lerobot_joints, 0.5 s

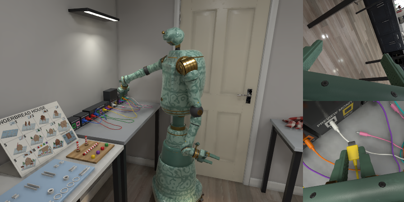R joints 56 60 -73 104 78 -112 -46, 445 -421 996, 17 -47 -87, -80 -58 15, 20. L joints -18 -2 9 39 8 -106 73, -166 320 691, -90 31 -32, -2 69 72, 110. Torso joints 461. Base. Camera 481 1393 1437, -17 -95 -26, -98 18 1
{"right_j1.pos": 55.9, "right_j2.pos": 60.0, "right_j3.pos": -73.4, "right_j4.pos": 104.2, "right_j5.pos": 78.1, "right_j6.pos": -111.9, "right_j7.pos": -46.1, "right_grip.pos": 18, "left_j1.pos": -17.6, "left_j2.pos": -1.7, "left_j3.pos": 9.2, "left_j4.pos": 39.4, "left_j5.pos": 7.7, "left_j6.pos": -106.5, "left_j7.pos": 72.9, "left_grip.pos": 100, "t1.pos": 460.7, "forward.pos": 0.0, "left.pos": 0.0, "turn_left.pos": 0.0}

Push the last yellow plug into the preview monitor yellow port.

{"right_j1.pos": 40.9, "right_j2.pos": 72.0, "right_j3.pos": -74.5, "right_j4.pos": 96.7, "right_j5.pos": 38.2, "right_j6.pos": -55.0, "right_j7.pos": -78.8, "right_grip.pos": 0, "left_j1.pos": -17.6, "left_j2.pos": -1.6, "left_j3.pos": 9.2, "left_j4.pos": 39.3, "left_j5.pos": 7.7, "left_j6.pos": -106.5, "left_j7.pos": 72.9, "left_grip.pos": 100, "t1.pos": 460.7, "forward.pos": 0.0, "left.pos": 0.0, "turn_left.pos": 0.0}
